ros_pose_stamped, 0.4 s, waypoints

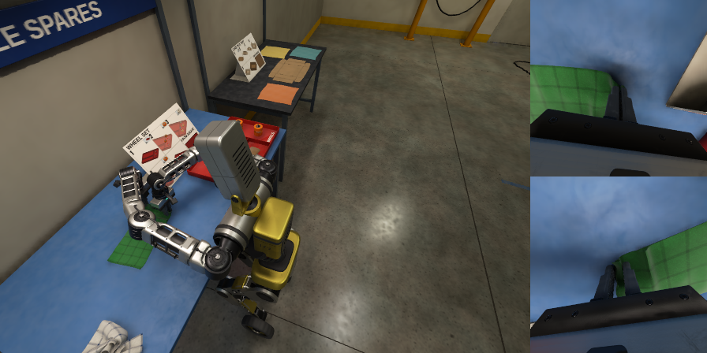R 470 19 14, 2 8 -100, -2 100 8, 17. L 579 36 45, 4 0 -100, 2 -100 0, 2. Base. Camera -219 475 1005, 25 -63 -74, -93 -37 0
right_pose: {position: {x: 0.4698, y: 0.0194, z: 0.0137}, orientation: {x: -0.010, y: 0.999, z: 0.038, w: 0.008}}
right_gripper: {position: 0.0170}
left_pose: {position: {x: 0.5790, y: 0.0362, z: 0.0451}, orientation: {x: -1.000, y: -0.011, z: -0.019, w: 0.001}}
left_gripper: {position: 0.0022}
base: {forward: 0.0000, left: 0.0000, turn_left: 0.000}

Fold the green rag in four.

right_pose: {position: {x: 0.4696, y: 0.0189, z: 0.0098}, orientation: {x: -0.010, y: 0.999, z: 0.034, w: 0.007}}
right_gripper: {position: 0.0113}
left_pose: {position: {x: 0.5793, y: 0.0362, z: 0.0447}, orientation: {x: -1.000, y: -0.011, z: -0.018, w: 0.002}}
left_gripper: {position: 0.0000}
base: {forward: -0.0002, left: -0.0001, turn_left: 0.000}
